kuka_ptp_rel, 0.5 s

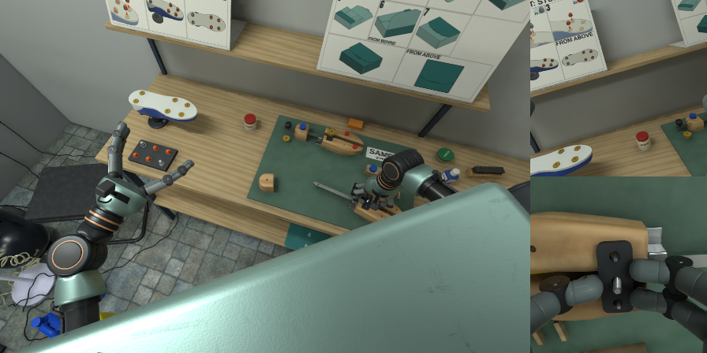R joints -24 43 99 41 -72 -38, 300 -440 53, 1 1 -100, 71 70 2, 18, tips 0 -20 129, 12 15 131, -12 15 131. L joints -20 9 124 92 -40 -5, 467 99 386, 71 -70 10, -65 -70 -31, 126, tips 0 75 145, 12 -74 147, -12 -74 147. Torso joints 879. Base. Camera 112 -22 821, 44 -15 -88, -33 -95 0

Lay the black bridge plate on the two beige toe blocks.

R: PTP_REL {A1 0.80, A2 -0.47, A3 -0.42, A4 -0.02, A5 -1.06, A6 -0.43}
R: GRIP(22.0)
R: SET_thumb({thumb_x 0.0, thumb_y -6.6, thumb_z 1.3})
R: SET_index({index_x 0.0, index_y 5.5, index_z 1.4})
R: SET_middle({middle_x 0.0, middle_y 5.5, middle_z 1.4})
